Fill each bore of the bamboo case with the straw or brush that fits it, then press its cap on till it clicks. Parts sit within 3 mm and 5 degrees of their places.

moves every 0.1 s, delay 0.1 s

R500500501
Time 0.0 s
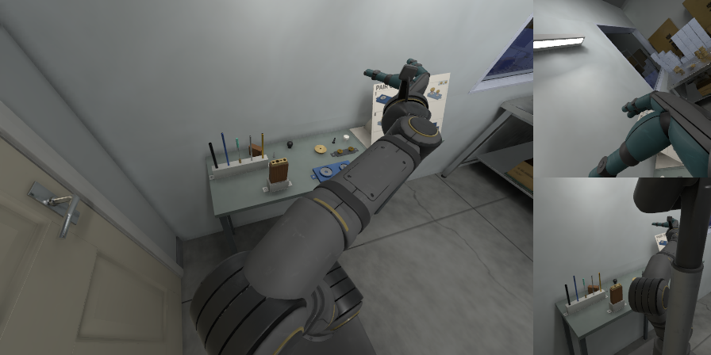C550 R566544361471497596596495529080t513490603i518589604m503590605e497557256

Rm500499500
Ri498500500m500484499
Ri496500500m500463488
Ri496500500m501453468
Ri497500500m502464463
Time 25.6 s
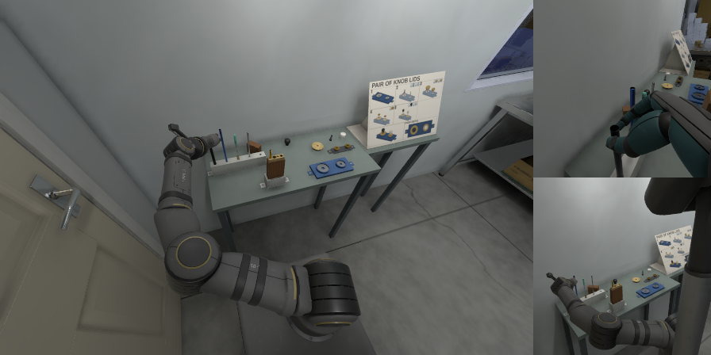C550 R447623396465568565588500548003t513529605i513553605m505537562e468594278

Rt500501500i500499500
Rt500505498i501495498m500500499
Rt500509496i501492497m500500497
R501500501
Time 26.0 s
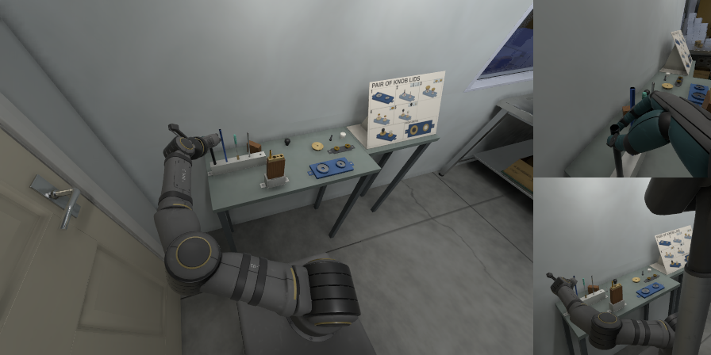C550 R447623396465568565588500548001t513531605i513551605m505537562e468594278

Rt501509497i501492498m500500497
Rm500500497
hold
Rm500500497
hold
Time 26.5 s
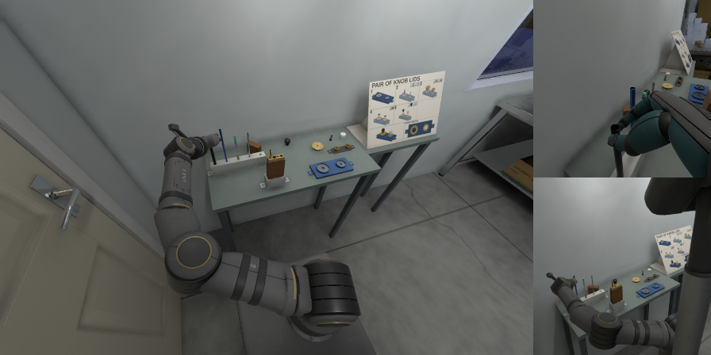C550 R447623396465568565588500548000t512531604i513551605m505537556e468594278

Rm499498499
hold
hold
Rm500498500
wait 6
R501483500
R501466500
R501446500
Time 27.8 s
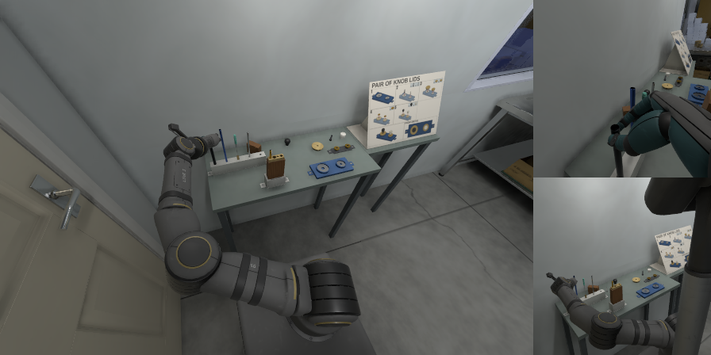C550 R447623396465568564588500548000t512531604i513551605m505534556e468593278

R502436500
R508433500500498500500
R515435499500495500500
R526440497500490500500
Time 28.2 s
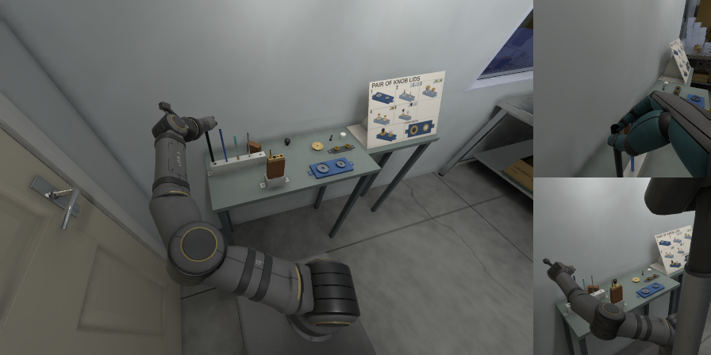C550 R447603396464568564588500548000t513531604i513551605m505534556e471585280

R536446495500486500500
R547457494500482500500
R556469493500480500500
R561483493500478500500
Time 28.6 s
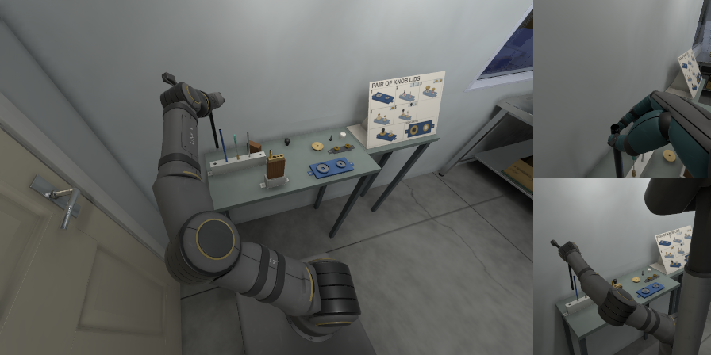C550 R457584394456568559580500560000t513531604i513551605m505534556e479571276

R563493493500477500500
R562498492500476500500
R562501492500476500500
R562504493499476500500
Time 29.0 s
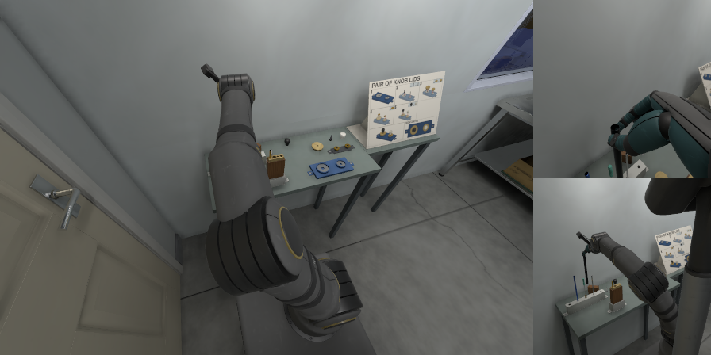C550 R477579391442567545561500579000t513531604i513551605m505534556e501552270

R561508494498477499500
R555508493499478499500
R548503491500481500500
R539499489501485500500
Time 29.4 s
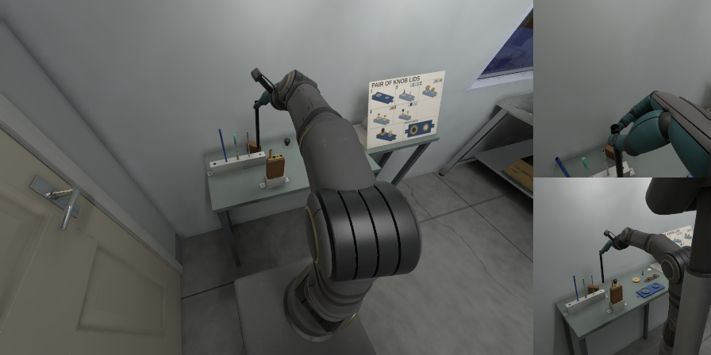C550 R496581388432568528538501592000t513531604i513551605m505534556e523546272

R530498489501489500500
R519502489
R511505491
R505508494
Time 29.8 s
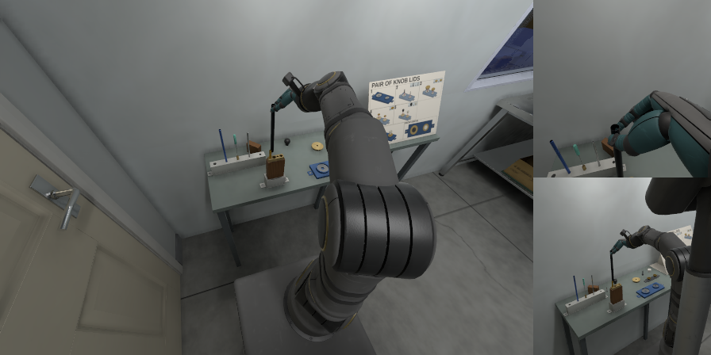C550 R507581383428567518525500597000t513531604i513551605m505534556e525546272

R502508498500499500500
R501506500
hold
hold
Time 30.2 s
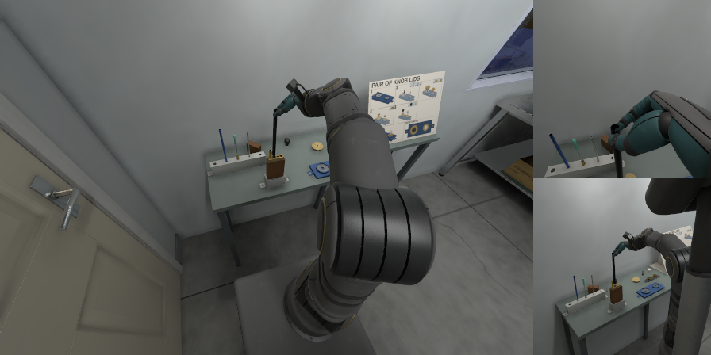C550 R508583382428567517524500597000t513531604i513551605m505534556e525546271

hold
hold
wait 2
R501501501
R501502501
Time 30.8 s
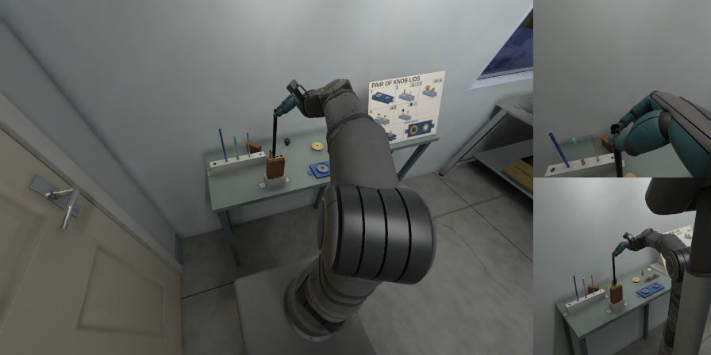C550 R508584382428567517523500597000t513531604i513551605m505534556e525546271

R501503501
R501504500
R501504500
hold
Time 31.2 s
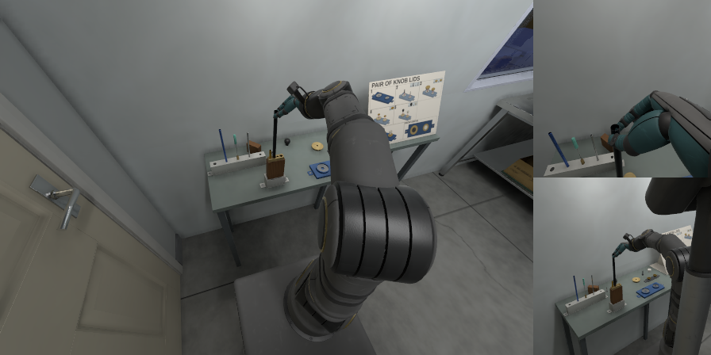C550 R508585382428567517523500597000t513531604i513551605m505534556e525546271

hold
R500501501
hold
hold
hold
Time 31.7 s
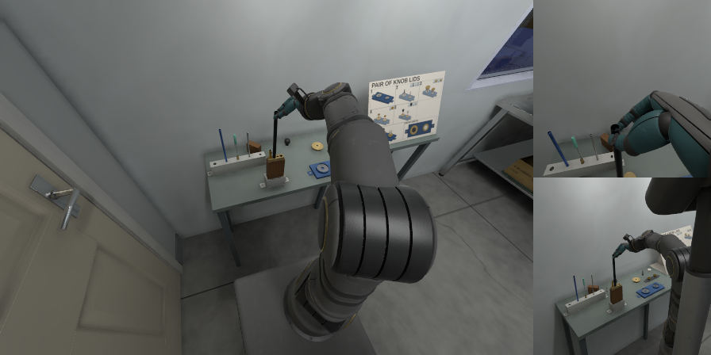C550 R509585382428567517523500597000t513531604i513551605m505534556e525546271

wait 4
R500501501
R500502501
R500504501
R501505500
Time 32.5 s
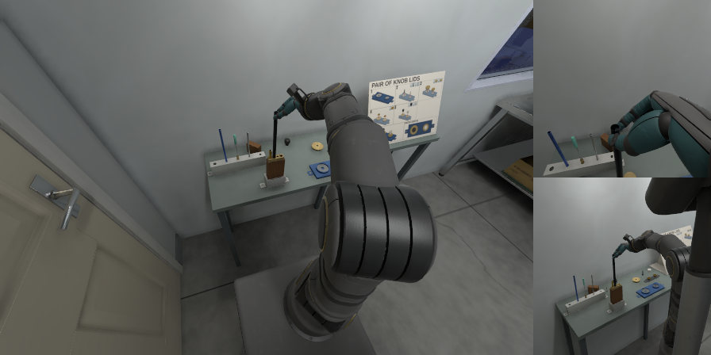C550 R508586382428567517523500597000t513531604i513551605m505534556e525546271

R501504500
hold
hold
R500500501
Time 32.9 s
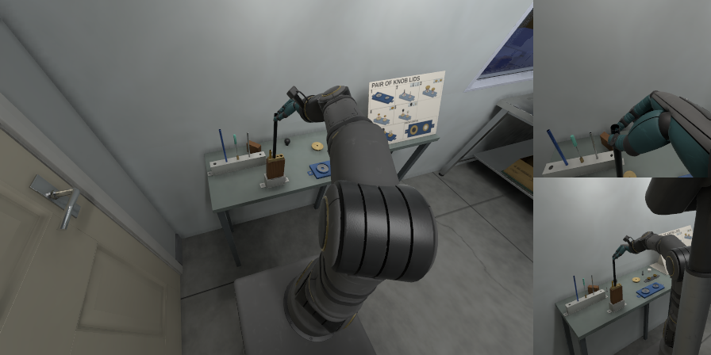C550 R509587382428567517523500597000t513531604i513551605m505534556e525546271

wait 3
R500508498502500499500
R500517497503500499500
R500530496
R500541498502500500500
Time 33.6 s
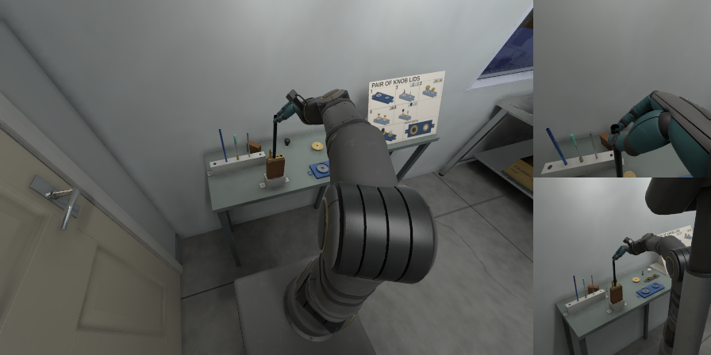C550 R508589381429568518523498597000t513531604i513551605m505534556e525546271

R500550500
R500554500
R501555500
R501552500
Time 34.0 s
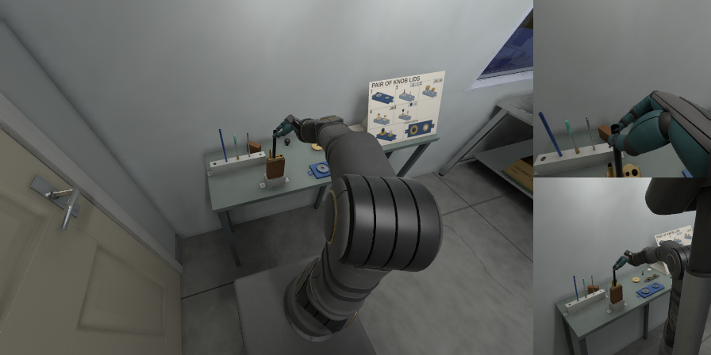C550 R508604381428567520523496597000t513531604i513551605m505534556e528546274

R501544500
R500533500
R500520500
hold
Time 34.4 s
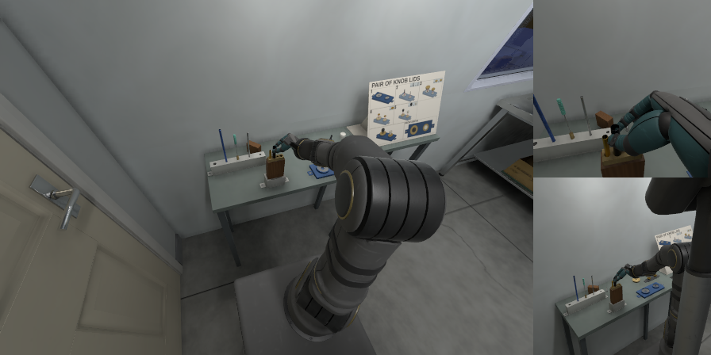C550 R508620381428567520523496597000t513531604i513551605m505534556e533547281

hold
hold
hold
Rt501504499i501496499
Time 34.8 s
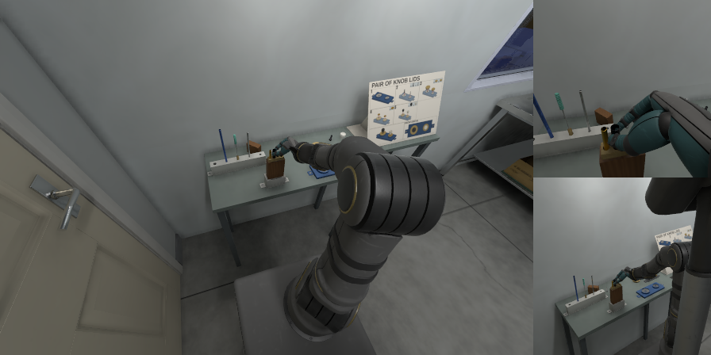C550 R508622381429567520523496597000t513531604i513551605m505534556e534547283

R500500501t499500500i500499500
Rt500499500i500501500
Rt500498500i500502500
Rt500498500i499502500
R501497500t500497500i499503500
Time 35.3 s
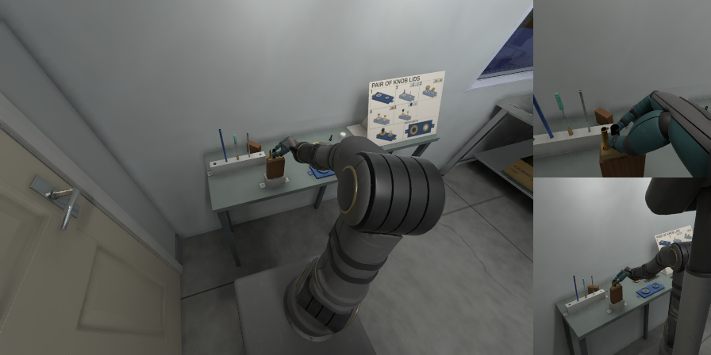C550 R508622381429567520523496597001t512529604i513553606m505534556e534547283

R501486500t500495500i499503500m500500502
R499475502t500495500i500502500m500502504
R493471511499497500500
R485474523499494500500m501501503
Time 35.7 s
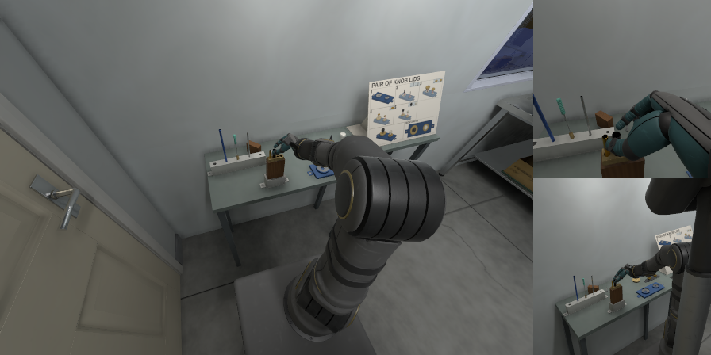C550 R508617381429567520523496597008t512525605i512556606m505535558e533547281

R477486537498490499500e522509532
R470497546498488499500m500500502
R467504552499487500500
R465509552499487500500m500501501
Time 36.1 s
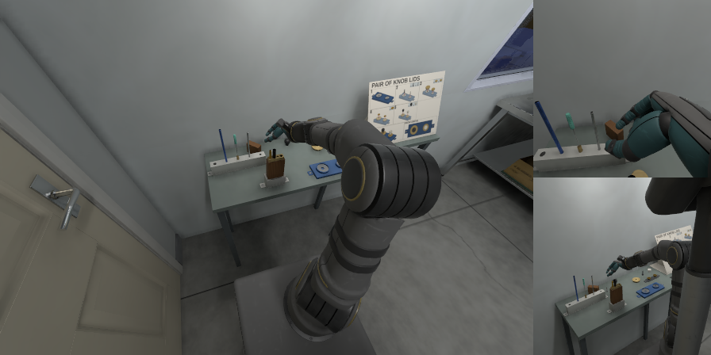C550 R500613393428568509512499599009t512524604i513556606m505535561e538549289

R464516545499489499500m500501501
R464522535499491499500
R470524521m500501501
R477522511
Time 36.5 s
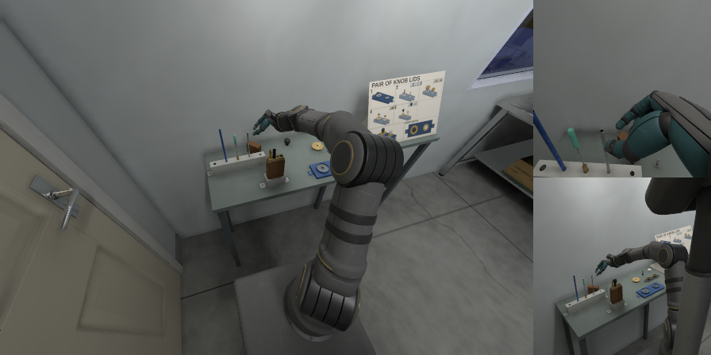C550 R489618406428569499499500600010t512523604i513556606m505536562e541559307

R486514504
hold
hold
hold
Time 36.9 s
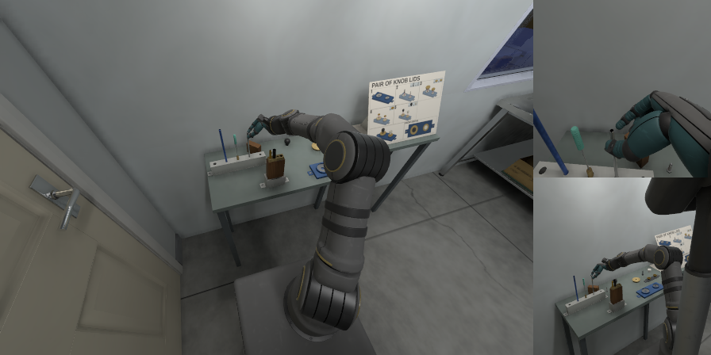C550 R484623408428569499498500600010t512523604i513556606m505536562e540563312

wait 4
R500500499
hold
hold
hold
R499501500
R498502499
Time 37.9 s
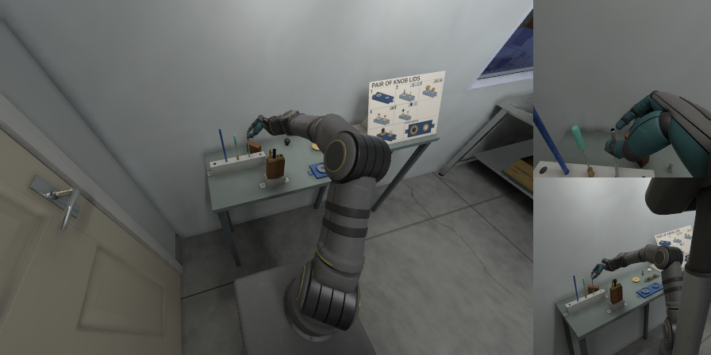C550 R484623408427569499498500600010t512523604i513556606m505536562e540563312

R498502499
hold
R500501500
hold
hold
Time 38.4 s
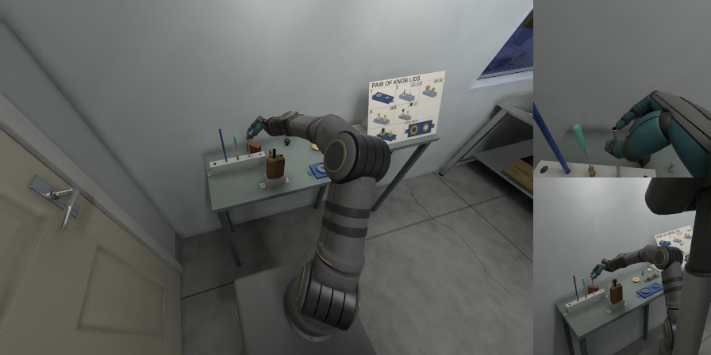C550 R483623407428569499498500600010t512523604i513556606m505536562e540563312

hold
Rt501505500i501493500
hold
Ri501493500
Rt500505500i500493500
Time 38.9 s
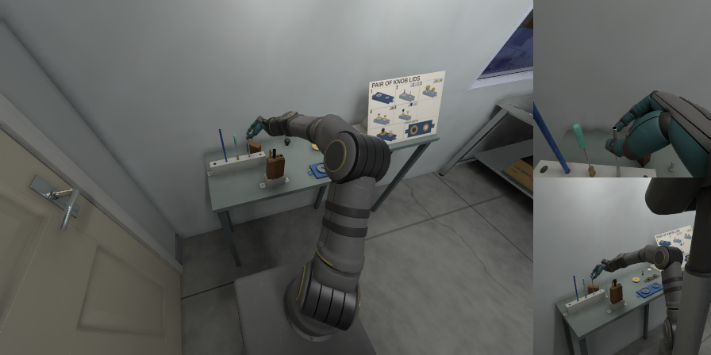C550 R483623408427569499498500600005t513526605i513552606m505536562e540563312

Rt500504500i501493499
Rt500504500i501493499
Rt500501500i501496499
Rt501505498i501494498m500500499
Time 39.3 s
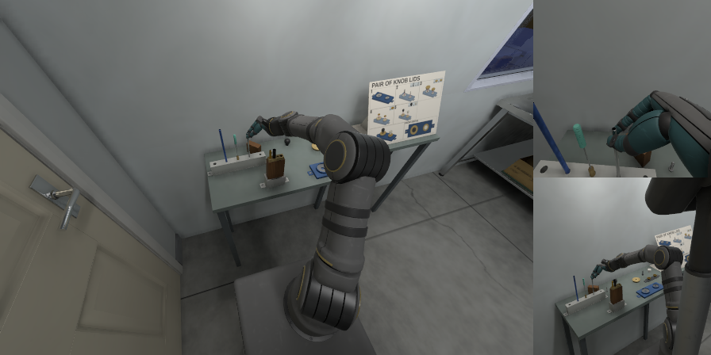C550 R483623408428569499498500600000t513530605i514546606m505537562e540563312

Rt501509496i501490496m500500497
Rt501510496i501493497
Rt501510497m500500497
Ri501495498m500500497
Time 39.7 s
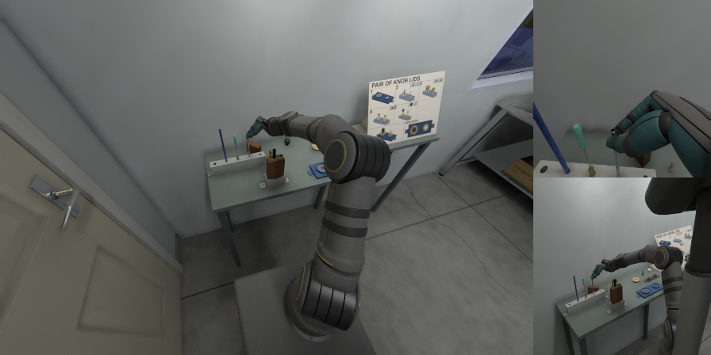C550 R483624408428569499498500600000t513528605i514542605m505537560e540563312

hold
hold
Rt501509498i500496499m499498499
hold
hold
